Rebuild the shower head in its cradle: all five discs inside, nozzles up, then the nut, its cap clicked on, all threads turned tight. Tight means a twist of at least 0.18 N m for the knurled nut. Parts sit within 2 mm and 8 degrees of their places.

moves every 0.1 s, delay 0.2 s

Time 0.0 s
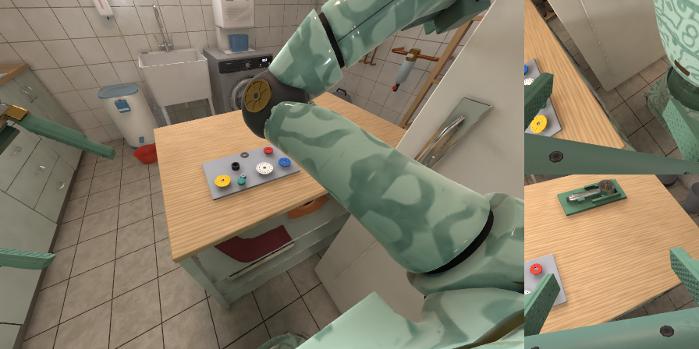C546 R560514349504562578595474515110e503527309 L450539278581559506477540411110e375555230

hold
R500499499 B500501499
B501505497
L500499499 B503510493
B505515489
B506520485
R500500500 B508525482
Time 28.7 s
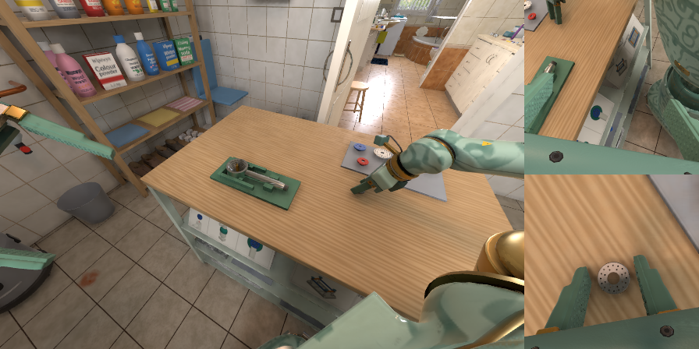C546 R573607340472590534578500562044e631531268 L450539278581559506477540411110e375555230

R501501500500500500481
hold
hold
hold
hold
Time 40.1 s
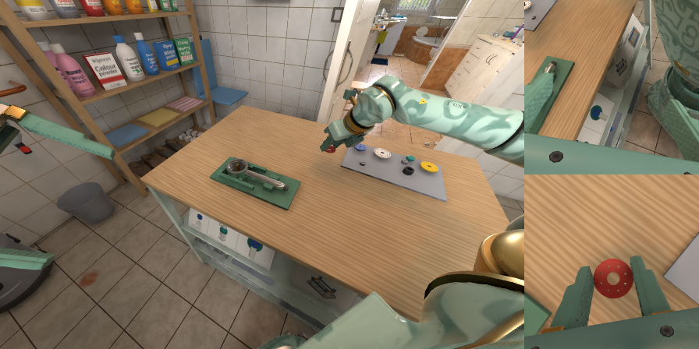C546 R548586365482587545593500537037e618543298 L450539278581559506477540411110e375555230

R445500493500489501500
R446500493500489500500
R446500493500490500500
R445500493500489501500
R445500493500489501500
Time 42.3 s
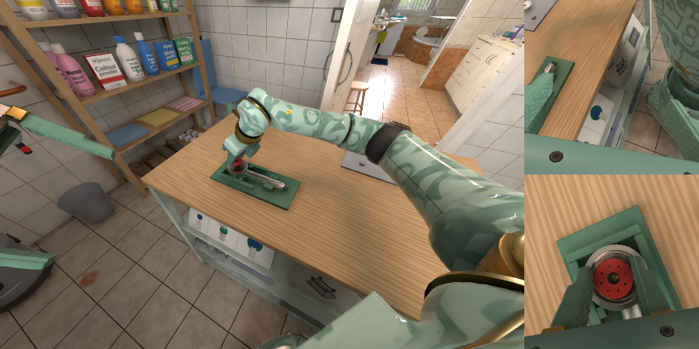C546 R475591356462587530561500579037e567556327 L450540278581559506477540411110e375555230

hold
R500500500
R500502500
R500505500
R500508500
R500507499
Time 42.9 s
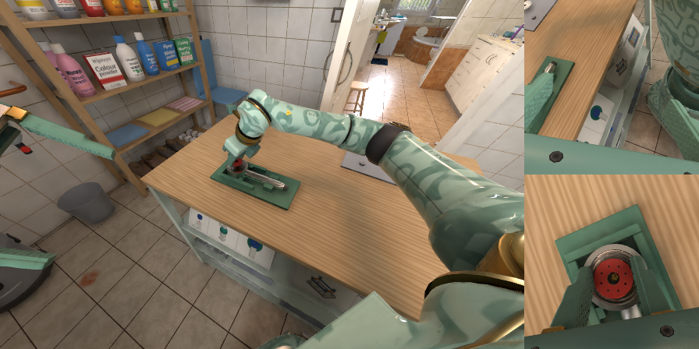C546 R475592356462587530561500579037e567556327 L450540278581559506477540411110e375555230

R500504499500500500510
R500501499500500500505
hold
R501499500
hold
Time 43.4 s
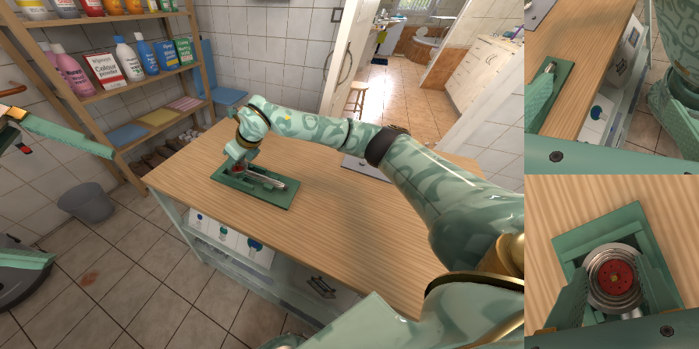C546 R475595356462588529561500579042e567558327 L450540278581559506477540411110e375555230

hold
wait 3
R503490500
R509482502
R526481507501502500500
R542487512501504500514
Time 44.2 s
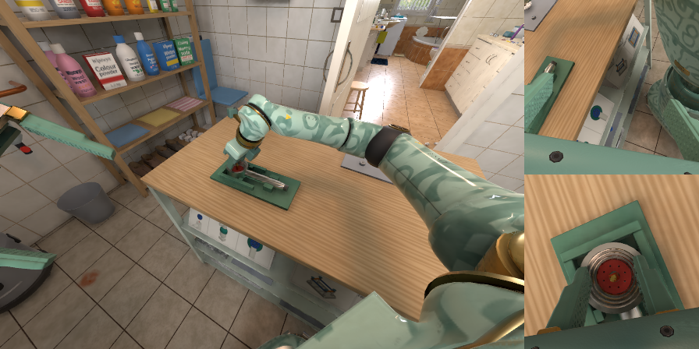C546 R475593356462587529561500579042e568557327 L450540278581559506477540411110e375555230

R552492515500505501500
R555496516500505501500
R556498517500506500500
R556498516500506500500
R556498516500506500500
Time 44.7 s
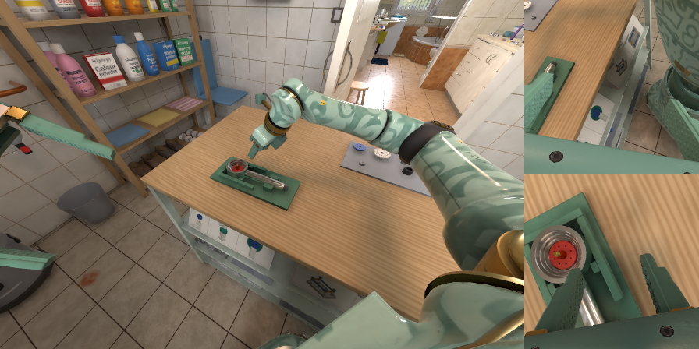C546 R496587363463587533566500575056e586553322 L450540278581559506477540411110e375555230

R556499516501506500500
R555499516501506500500
R555499516501506500500
R556499516500506500500
R556499516500506500500
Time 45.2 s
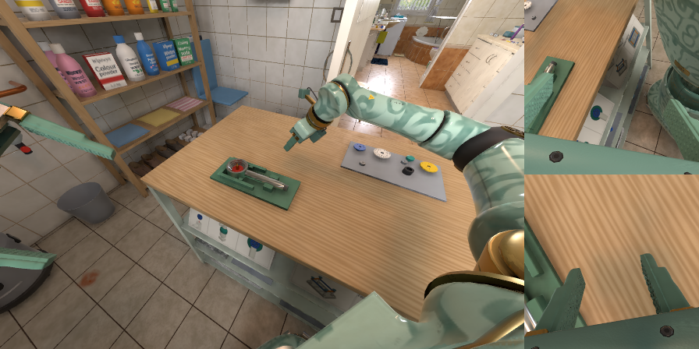C546 R526587372466586537574500567056e605550311 L450540278581559506477540411110e375555230

R555499516501506500500
R556499516501506500500
R556499516501506500500
R555501516501506500500
R554503516500506500500
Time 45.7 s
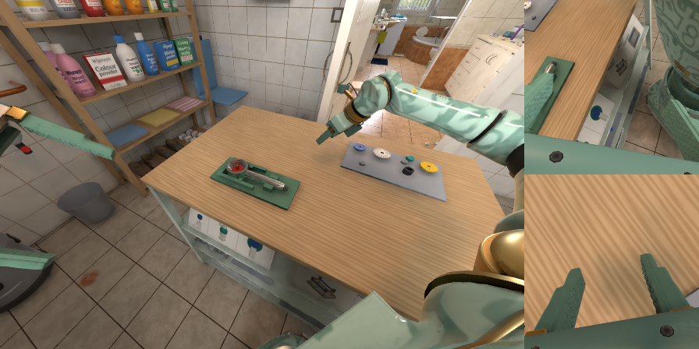C546 R555587381470586542581500559056e616545300 L450540278581559506477540411110e375555230

R554506516500506501500
R551511515501506501500
R545516512501506500500
R531519508501505499500
R516519504501504499500
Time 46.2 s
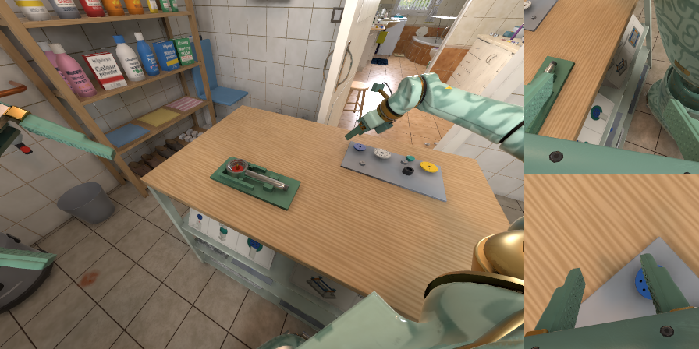C546 R583590390473585545587501550056e620542295 L450540278581559506477540411110e375555230

R506512501
hold
R500500500500500500500
hold
hold
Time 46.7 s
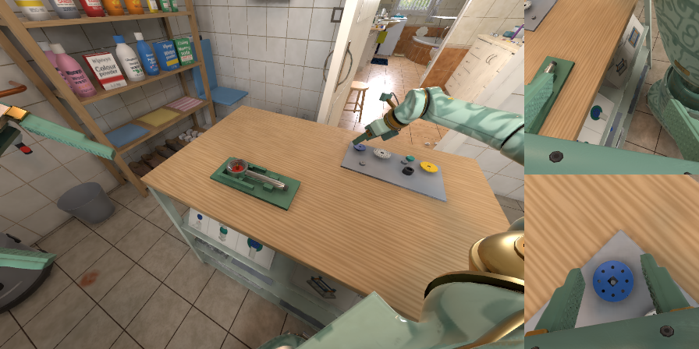C546 R592598392476585547589500545056e620543295 L450540278581559506477540411110e375555230

hold
hold
R500498499
R499498499
hold
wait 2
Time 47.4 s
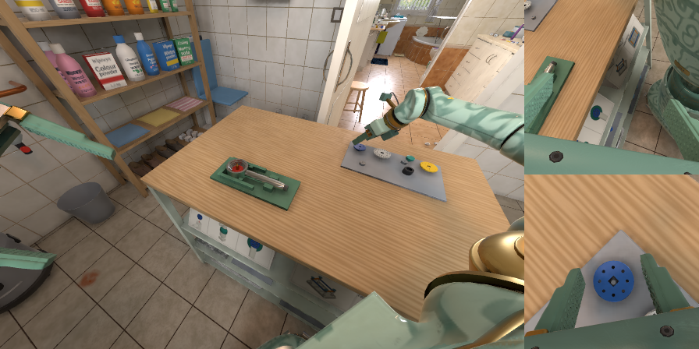C546 R592597392476585547589500545056e620543295 L450540278581559506477540411110e375555230

R500502498
R500505496
R500510497
R501513498
R501510499
R500505500
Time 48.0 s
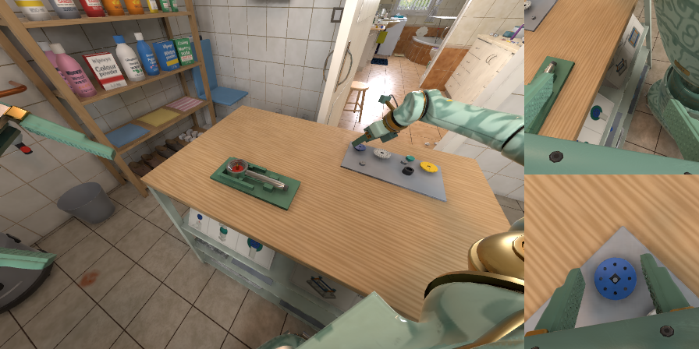C546 R592600391476585547589500545056e620543295 L450540278581559506477540411110e375555230

hold
R500500499
R500500499500500500482
hold
hold
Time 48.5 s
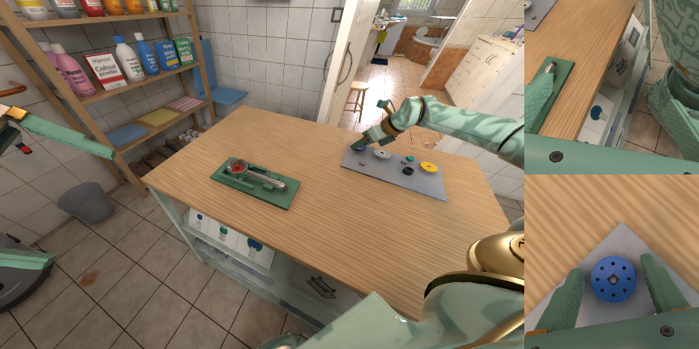C546 R592603391476585547589500545056e620544295 L450540278581559506477540411110e375555230

hold
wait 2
R500489500
R498478499
R489470496
R477467493
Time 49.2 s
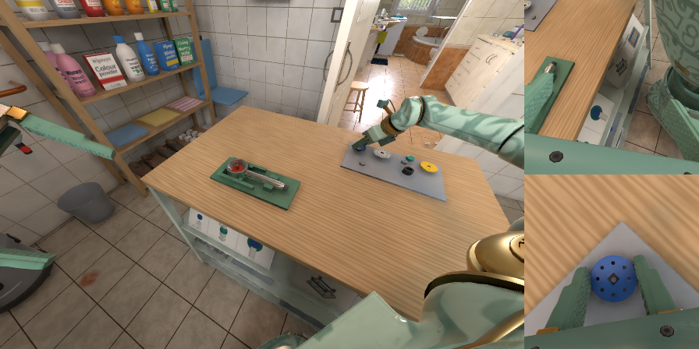C546 R592602391476585547589500545043e620544295 L450540278581559506477540411110e375555229

R464473489
R454481487
R449490485500499500500
R448494485
R449497485
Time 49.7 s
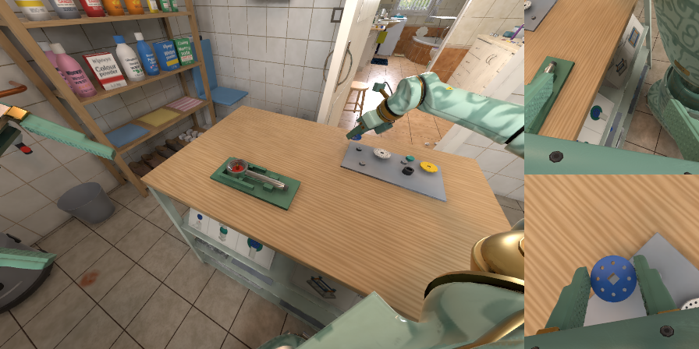C546 R578588387477585547589500545043e620542294 L450540278581559506477540411110e375555230

R449499485e488506516
R448500485
R448499485500499500500
R448500484
R448500485
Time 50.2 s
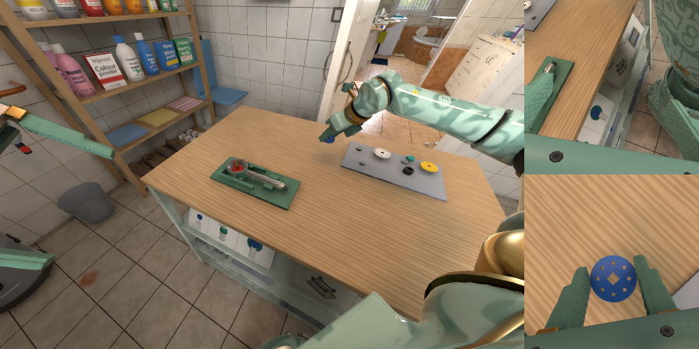C546 R551585379476585547589500546043e615545301 L450539278581559506477540411110e375555230

R448500485500499500500
R448500485
R448500485
R448500484500499500500
R449500484
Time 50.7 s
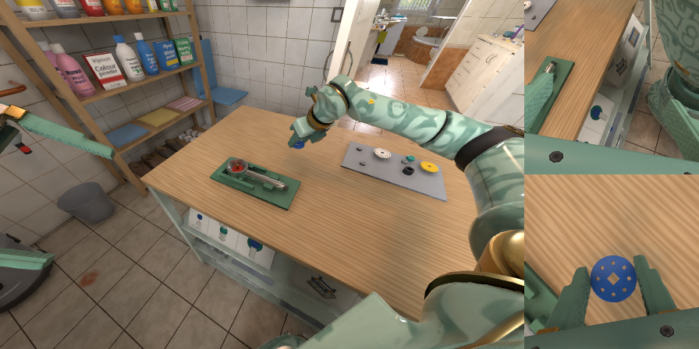C546 R523585371475585547588500547043e602550313 L450539278581559506477540411110e375555230

R448500485
R448501485e457499518
R448502484500499501500e457490516
R451504485e460486513
R457506487e462487509
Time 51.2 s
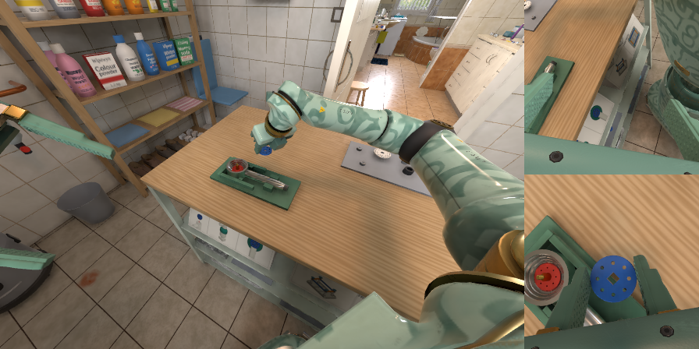C546 R496586363475585546588500548043e581553324 L450539278581559506477540411110e375555230

R468508490e472492505
R480509493e482498503
R492507497
R498503499
hold
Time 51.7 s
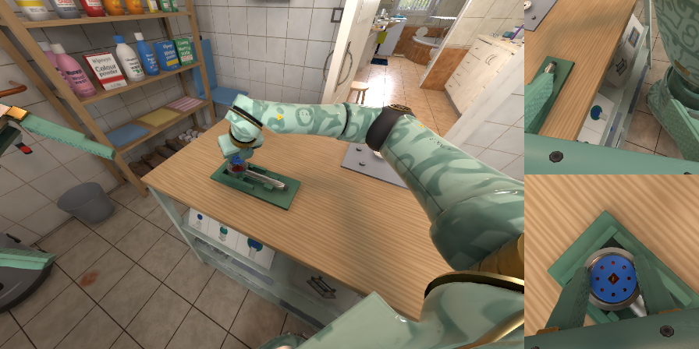C546 R476590357474585546587500548043e564548329 L450539278581559506477540411110e375555230

hold
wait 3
R501500500
hold
hold
hold
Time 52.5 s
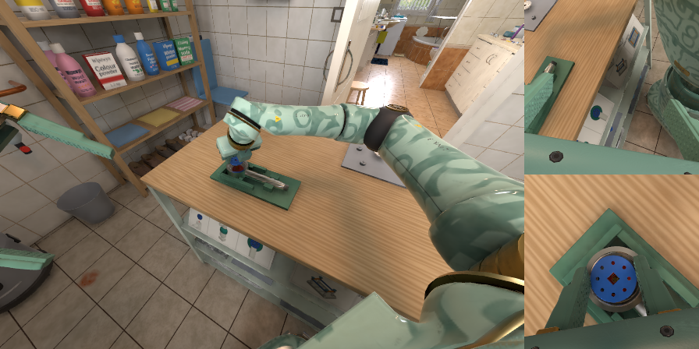C546 R476590357474585546587501549043e563548329 L450539278581559506477540411110e375555230

R500501499
R500503499500499500500
R500506499
R501508499
R501506499
R500504499501500500510
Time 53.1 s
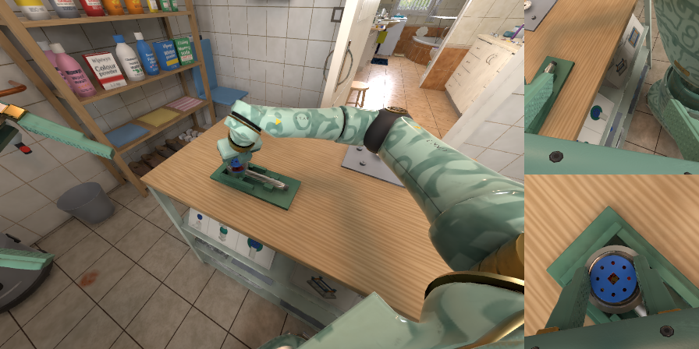C546 R476593357474585545587501549043e563549329 L450539278581559506477540411110e375555230

R500501500500500500505
R500500500500500500500
hold
hold
hold
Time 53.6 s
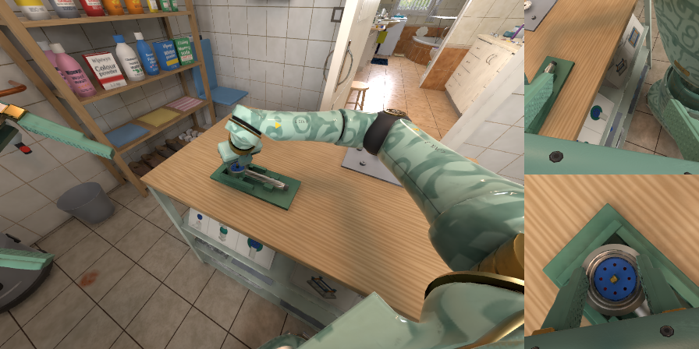C546 R476594357474585546587500549048e564550329 L450539278581559506477540411110e375555230

R503490499
R509482500
R525481502500502500500
R542487504500504500515
R553492505500506500500
R556495505500507500500
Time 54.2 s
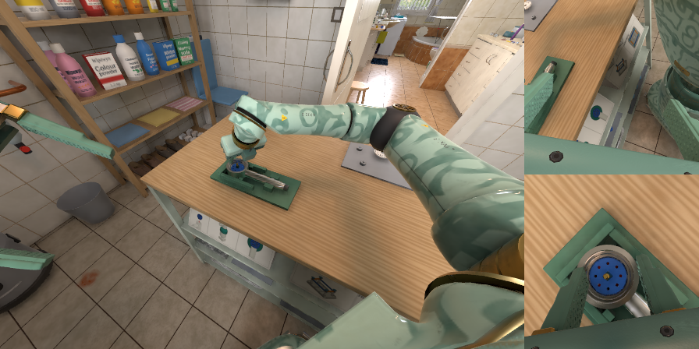C546 R481589357474585546587500549048e568547328 L450539278581559506477540411110e376555230

R556497504500508499500
R557499504499508499500
R558500504499508500500
R557500504500507500500
R557499503500507499500
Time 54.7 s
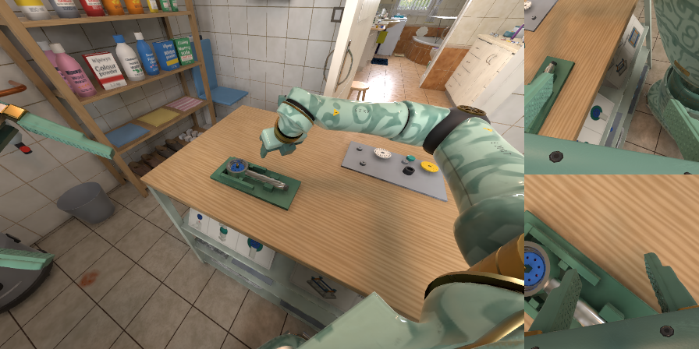C546 R509587360480585549593500537063e592545320 L450539278581559506477540411110e375555230

R557499502500508499500
R557499502500508500500
R558499502500508500500
R557499502500507499500
R556499501500507499500
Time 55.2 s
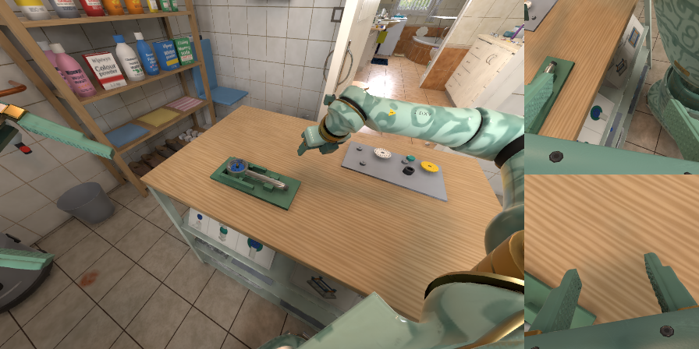C546 R539587362487585551597501524063e613543304 L450539278581559506477540411110e375555230

R556500501499507500500
R557499501499507500500
R557499501500508500500
R557499500500508500500e514494467
R556499499500507499500e511497470
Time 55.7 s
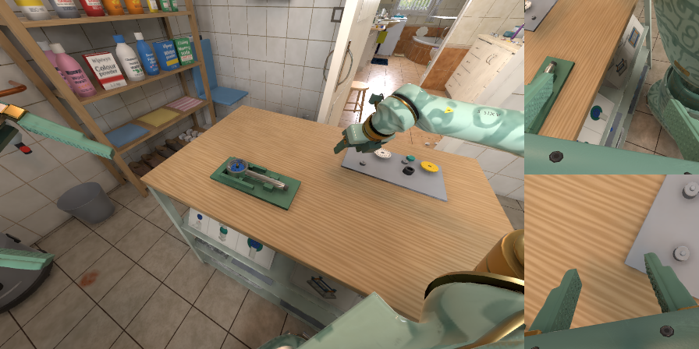C546 R568587363493585552599501512063e626538285 L450539278581559506477540411110e375555230

R556499499500507499500
R556500499500508500500
R556500499500508500500
R557500498500508500500
R557500498500507500500
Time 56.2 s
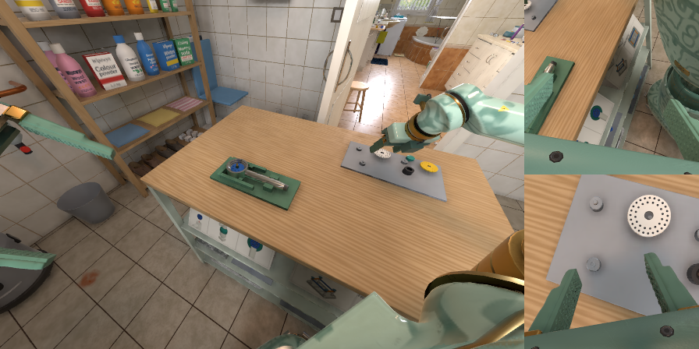C546 R598587364501585552600500498063e631535270 L450539278581559506477540411110e375555230

R556503498500507499500e502501489
R554507498500507499500e502505491
R551512498500508500500
R545516497500508500500
R530519498500506499500
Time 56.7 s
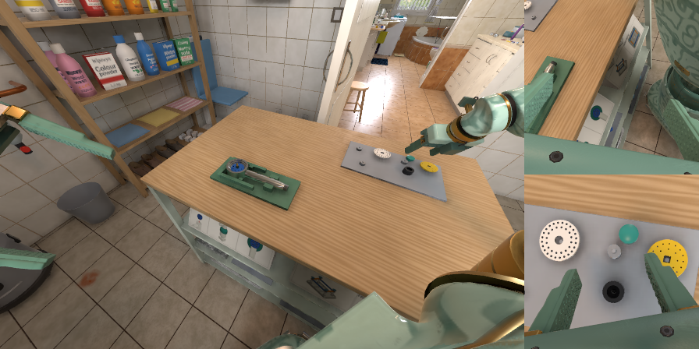C546 R628589363508586551599500485063e632535263 L450539278581559506477540411110e375555230

R516519499500504499500
R505512499
R501504499501501500500
hold
hold
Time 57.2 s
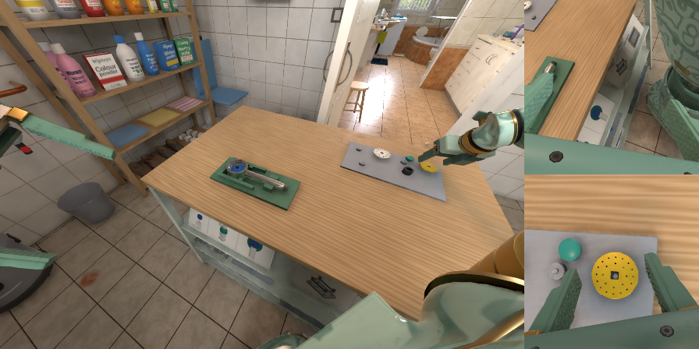C546 R642598363512586550597500476063e632536263 L450540278581559506477540411110e375555229

hold
hold
R500501501
R501503502
R501508502
R500511501
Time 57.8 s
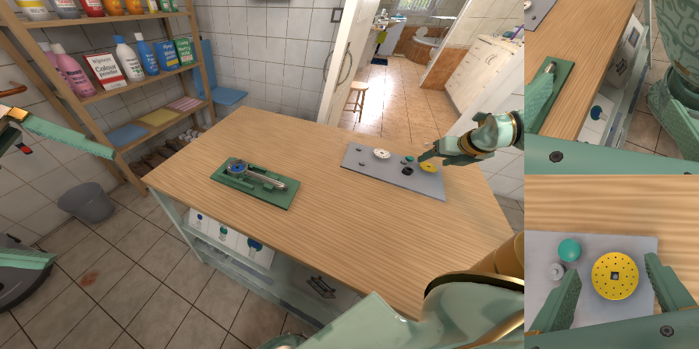C546 R642598363512585551597500476063e632537264 L450540278581559506477540411110e375555230

R499509500
R500505499
R500502499
hold
hold
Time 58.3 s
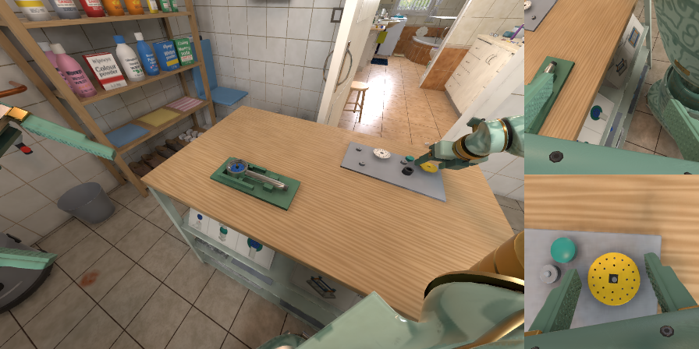C546 R642603364512585551597500476063e632537265 L450540278581559506477540411110e375555230

R500499500500500500481
hold
hold
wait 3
R500489500
R497478500
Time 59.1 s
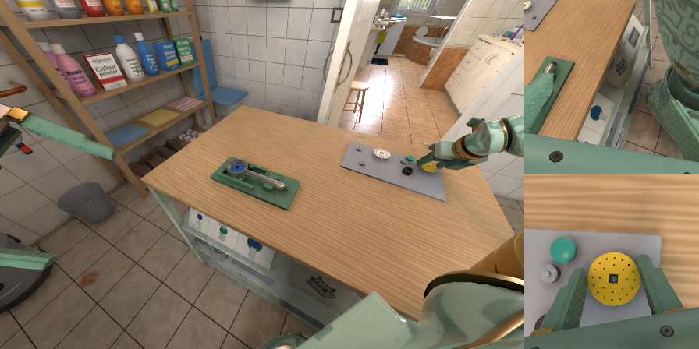C546 R642603364512585551597500476050e632537265 L450540278581559506477540411110e375555230

R485470499500496500500
R470468500499491500500e500496496
R457474501499487500500e500499498
R448483501500485500500e500501500
R443490501500484501500
